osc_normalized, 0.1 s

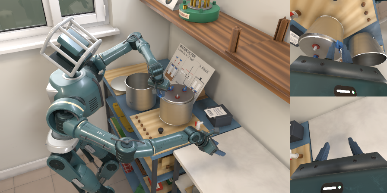R 754 -182 134, 72 25 -64, 33 -94 0, 60. L 464 137 218, 14 31 -94, -91 41 0, 22. Base. Camera 452 -1111 1108, -5 81 -59, 100 6 0

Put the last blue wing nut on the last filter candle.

[0.000, 0.000, 0.000, 0.000, 0.000, 0.000, -0.10, 0.141, 0.032, 0.039, 0.008, 0.004, 0.015, 0.77, 0.000, 0.000, 0.000]
